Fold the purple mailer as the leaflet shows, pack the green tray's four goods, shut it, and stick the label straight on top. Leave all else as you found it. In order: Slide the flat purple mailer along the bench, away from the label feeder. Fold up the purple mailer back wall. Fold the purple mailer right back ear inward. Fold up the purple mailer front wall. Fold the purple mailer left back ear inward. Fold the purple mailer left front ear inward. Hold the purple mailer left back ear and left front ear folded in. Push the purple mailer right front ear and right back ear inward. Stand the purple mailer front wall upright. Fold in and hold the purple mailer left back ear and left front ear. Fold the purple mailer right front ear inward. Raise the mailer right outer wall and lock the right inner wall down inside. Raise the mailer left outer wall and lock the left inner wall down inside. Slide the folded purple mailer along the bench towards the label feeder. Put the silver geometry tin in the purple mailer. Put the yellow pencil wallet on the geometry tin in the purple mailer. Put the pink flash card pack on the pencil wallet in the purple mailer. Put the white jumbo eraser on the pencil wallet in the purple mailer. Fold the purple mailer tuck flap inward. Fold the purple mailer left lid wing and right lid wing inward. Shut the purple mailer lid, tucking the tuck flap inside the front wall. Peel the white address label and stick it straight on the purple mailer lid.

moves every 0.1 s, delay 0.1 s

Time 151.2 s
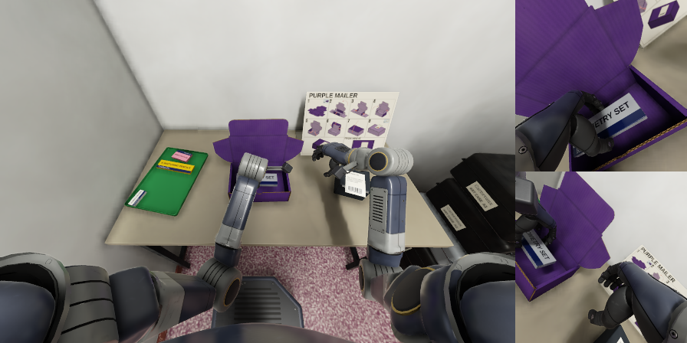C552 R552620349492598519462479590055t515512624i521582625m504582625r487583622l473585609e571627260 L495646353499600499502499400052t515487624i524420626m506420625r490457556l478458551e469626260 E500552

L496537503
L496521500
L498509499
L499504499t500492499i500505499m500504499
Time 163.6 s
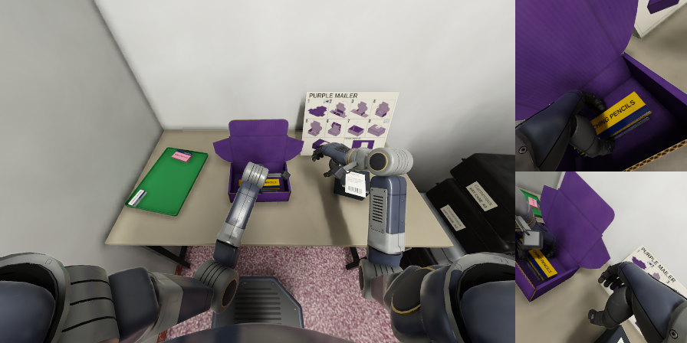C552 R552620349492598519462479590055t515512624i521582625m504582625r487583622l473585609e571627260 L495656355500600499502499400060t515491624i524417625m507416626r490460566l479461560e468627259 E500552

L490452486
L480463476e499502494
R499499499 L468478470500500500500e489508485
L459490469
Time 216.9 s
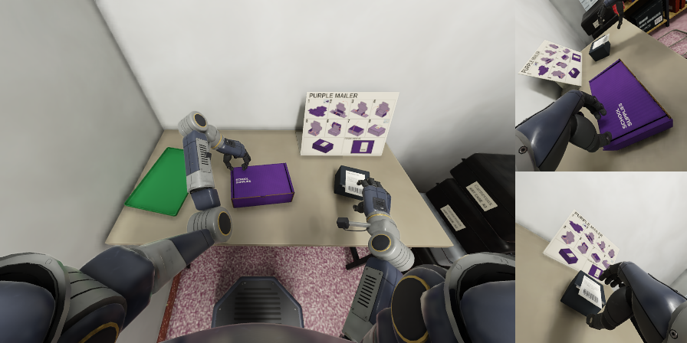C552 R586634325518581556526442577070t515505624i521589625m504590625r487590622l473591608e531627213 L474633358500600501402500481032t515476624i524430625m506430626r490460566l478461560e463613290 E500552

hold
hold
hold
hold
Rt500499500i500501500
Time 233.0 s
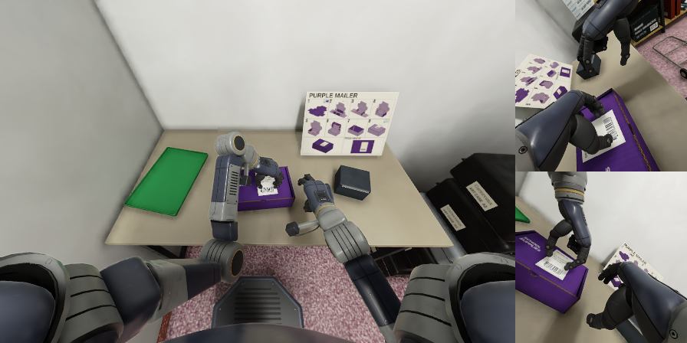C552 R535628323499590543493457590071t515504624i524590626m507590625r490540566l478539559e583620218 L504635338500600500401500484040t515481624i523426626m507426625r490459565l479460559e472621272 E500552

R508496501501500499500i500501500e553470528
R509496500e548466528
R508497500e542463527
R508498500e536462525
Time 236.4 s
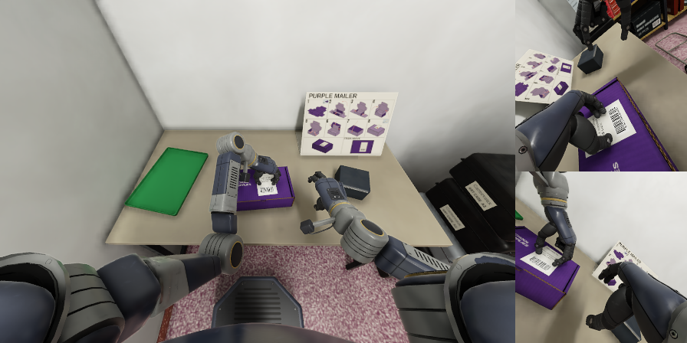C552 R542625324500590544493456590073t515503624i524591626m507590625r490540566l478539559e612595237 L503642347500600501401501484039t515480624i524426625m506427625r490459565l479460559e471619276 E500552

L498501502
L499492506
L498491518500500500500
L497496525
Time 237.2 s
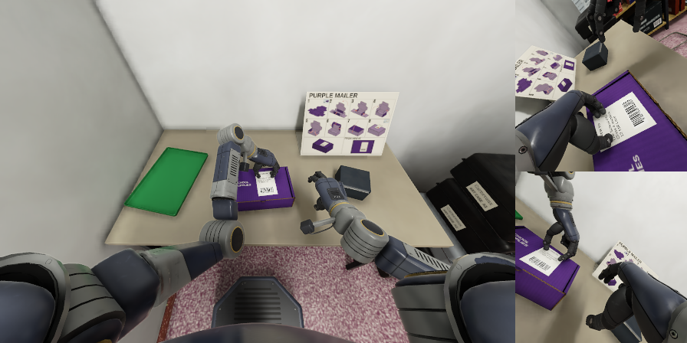C552 R542625323500590544493456590073t515503624i524591626m507590625r490540566l478539559e612595237 L502642355501600501401501484039t515480624i523426625m507426625r490459565l479460559e472614283 E500552

R499501502500500500500 Li501500500
L497512499
L499502498t500501501m499500501
R499500500 L500493498
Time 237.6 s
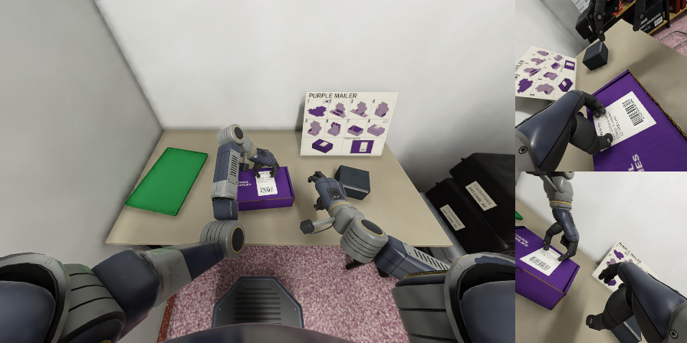C552 R542625324500590544493456590073t515503624i524591626m507590625r490540566l478539559e612595237 L502641356500600501401500484039t515480624i524426625m507426625r490459565l479460559e472614283 E500552

L501491499
hold
hold
hold
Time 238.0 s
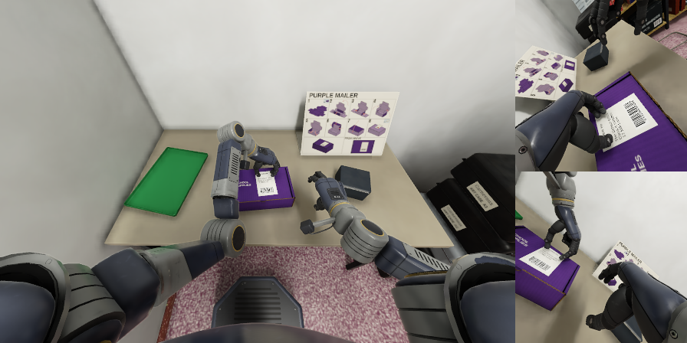C552 R542625323500590544493456590073t515503624i524591626m507590625r490540566l478539559e612595236 L502639355500600500401500484040t515481625i524426625m506426626r490459565l479460559e472614283 E500552

hold
hold
L477494493501493497500t500507499i500492500m501493499
L456489487503486494500t500510499i500490500m501490499
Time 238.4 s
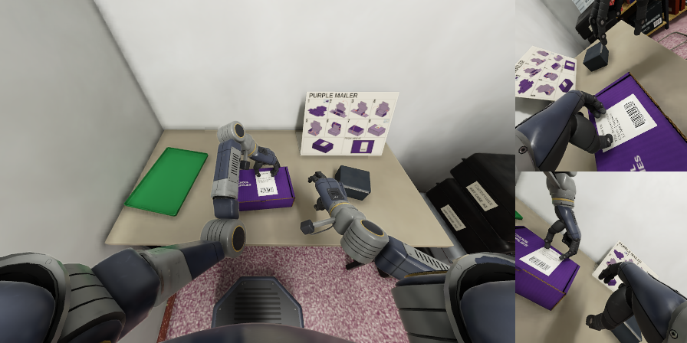C552 R542625323500590544493456590073t515503624i524591626m507590625r490540566l478539559e611595236 L499638353501600501402501480043t515482625i524424625m506424626r490459565l479460559e471615281 E500552

L447488484504484493500
L448489483503484494500i500496500m500496500e488515482
L449489484502484494500e490512484
L449489485503484494500e489511487
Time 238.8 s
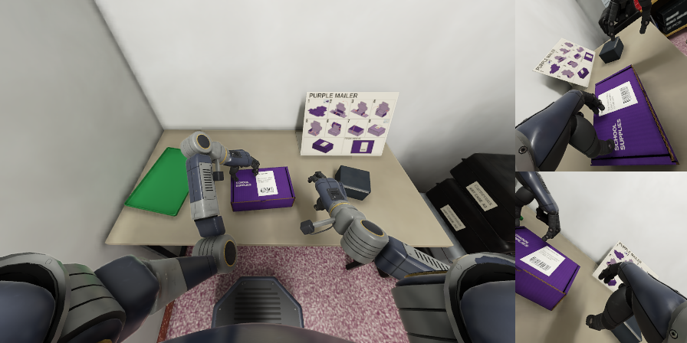C552 R542625323500590544493456590073t515503624i524591626m507590625r490540566l478539559e612595236 L477633347510599508411513457059t515490624i524416625m507416625r490459565l479460559e466623273 E500552

L449489485503484494500
L449489484502483494500
L449489484502483494500
L452490485503485494500
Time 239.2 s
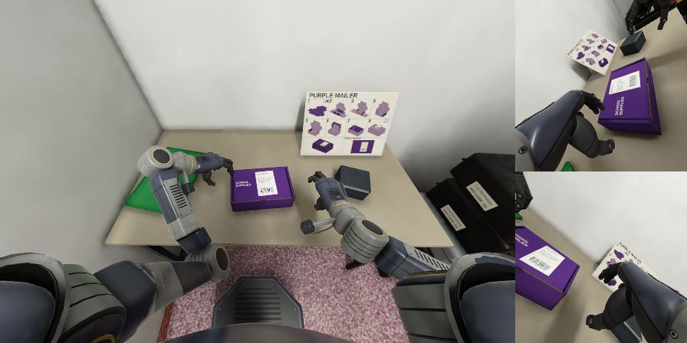C552 R542625323500590544493456590073t515503624i524591626m507590625r490540566l478539559e612595236 L455628341517597516426523437060t515490624i524416625m507416625r490459565l479460559e460627268 E500552

L471493490502491497500
L490498496
hold
hold
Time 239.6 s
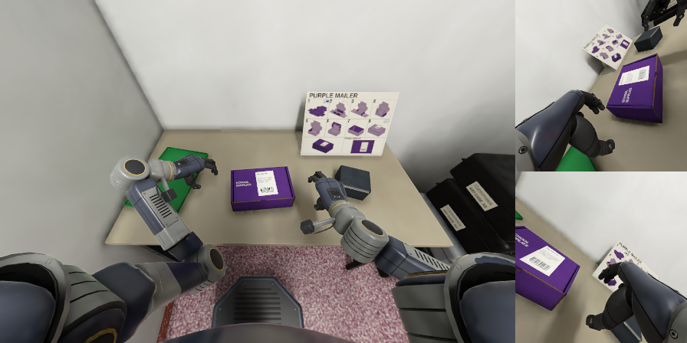C552 R542625323500590544493456590073t515503624i524591626m507590625r490540566l478539559e612595236 L447626339518597519432526432060t515491624i524416625m507416625r490459565l479460559e458627268 E500552

hold
hold
hold
hold
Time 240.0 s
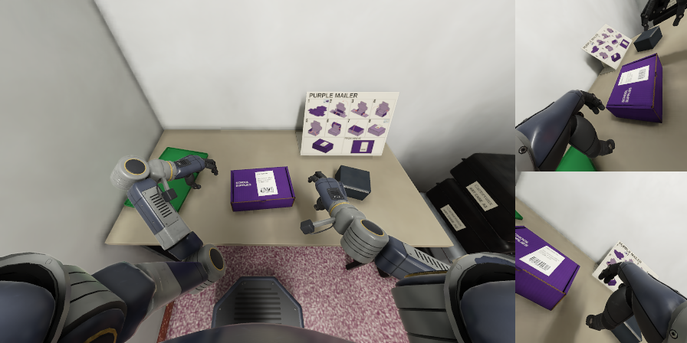C552 R542625323500590544493456590073t515503624i524591626m507590625r490540566l478539559e612595236 L448626339518597519432526432060t515491624i524416625m507416625r490459565l479460559e458627268 E500552

hold
hold
hold
hold
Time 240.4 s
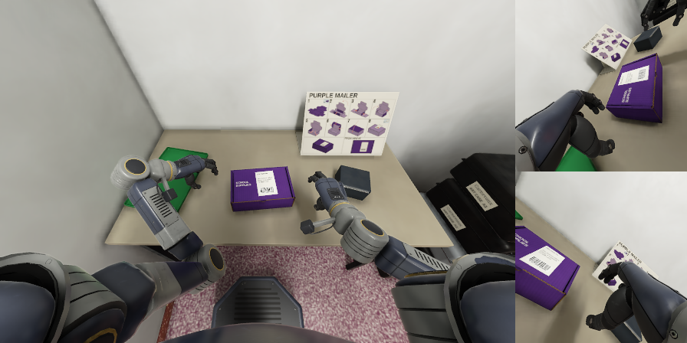C552 R542625323500590544493456590073t515503624i524591626m507590625r490540566l478539559e612595236 L448626339518597518432526432060t515491624i524416625m507416625r490459565l479460559e458627268 E500552

done
